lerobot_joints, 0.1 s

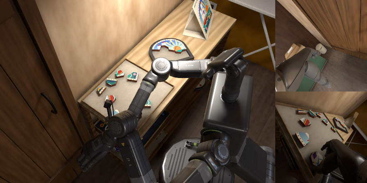R joints 99 -16 -102 67 86 -115 161, 445 82 50, -1 0 -100, 17 -98 0, 43, tips 15 7 124, 15 87 126, 6 44 74, -10 40 66, -21 39 59. L joints 130 64 -80 102 75 -116 66, 447 399 364, 0 -1 -100, -76 -65 1, 96, tips 15 12 123, 21 -106 124, 4 -106 125, -13 -107 122, -28 -104 102. Torso joints 217. Base. Camera 189 665 1240, 20 -54 -82, -95 -33 -1
{"right_j1.pos": 98.9, "right_j2.pos": -16.3, "right_j3.pos": -101.9, "right_j4.pos": 66.9, "right_j5.pos": 85.6, "right_j6.pos": -114.6, "right_j7.pos": 160.8, "right_grip.pos": 45, "right_thumb_x.pos": 15.4, "right_thumb_y.pos": 6.9, "right_thumb_z.pos": 124.5, "right_index_x.pos": 15.0, "right_index_y.pos": 86.5, "right_index_z.pos": 125.6, "right_middle_x.pos": 6.3, "right_middle_y.pos": 43.8, "right_middle_z.pos": 73.8, "right_ring_x.pos": -9.6, "right_ring_y.pos": 40.4, "right_ring_z.pos": 65.9, "right_little_x.pos": -20.9, "right_little_y.pos": 39.2, "right_little_z.pos": 59.2, "left_j1.pos": 129.6, "left_j2.pos": 63.7, "left_j3.pos": -79.9, "left_j4.pos": 101.8, "left_j5.pos": 74.5, "left_j6.pos": -115.6, "left_j7.pos": 66.3, "left_grip.pos": 100, "left_thumb_x.pos": 15.0, "left_thumb_y.pos": 12.0, "left_thumb_z.pos": 123.1, "left_index_x.pos": 21.1, "left_index_y.pos": -105.7, "left_index_z.pos": 124.2, "left_middle_x.pos": 4.0, "left_middle_y.pos": -106.2, "left_middle_z.pos": 125.3, "left_ring_x.pos": -12.5, "left_ring_y.pos": -106.9, "left_ring_z.pos": 121.5, "left_little_x.pos": -28.1, "left_little_y.pos": -104.4, "left_little_z.pos": 102.2, "t1.pos": 216.8, "forward.pos": 0.0, "left.pos": 0.0, "turn_left.pos": 0.0}

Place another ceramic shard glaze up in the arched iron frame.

{"right_j1.pos": 98.6, "right_j2.pos": -16.9, "right_j3.pos": -101.9, "right_j4.pos": 66.1, "right_j5.pos": 84.9, "right_j6.pos": -114.4, "right_j7.pos": 160.4, "right_grip.pos": 45, "right_thumb_x.pos": 15.5, "right_thumb_y.pos": 6.6, "right_thumb_z.pos": 124.5, "right_index_x.pos": 15.0, "right_index_y.pos": 86.7, "right_index_z.pos": 125.6, "right_middle_x.pos": 6.3, "right_middle_y.pos": 43.8, "right_middle_z.pos": 73.9, "right_ring_x.pos": -9.6, "right_ring_y.pos": 40.4, "right_ring_z.pos": 66.0, "right_little_x.pos": -20.6, "right_little_y.pos": 39.2, "right_little_z.pos": 59.3, "left_j1.pos": 129.5, "left_j2.pos": 63.7, "left_j3.pos": -80.0, "left_j4.pos": 101.8, "left_j5.pos": 74.5, "left_j6.pos": -115.5, "left_j7.pos": 66.3, "left_grip.pos": 100, "left_thumb_x.pos": 15.0, "left_thumb_y.pos": 12.0, "left_thumb_z.pos": 123.1, "left_index_x.pos": 21.1, "left_index_y.pos": -105.7, "left_index_z.pos": 124.2, "left_middle_x.pos": 4.0, "left_middle_y.pos": -106.2, "left_middle_z.pos": 125.3, "left_ring_x.pos": -12.5, "left_ring_y.pos": -106.9, "left_ring_z.pos": 121.5, "left_little_x.pos": -28.1, "left_little_y.pos": -104.4, "left_little_z.pos": 102.2, "t1.pos": 217.2, "forward.pos": 0.0, "left.pos": 0.0, "turn_left.pos": 0.0}
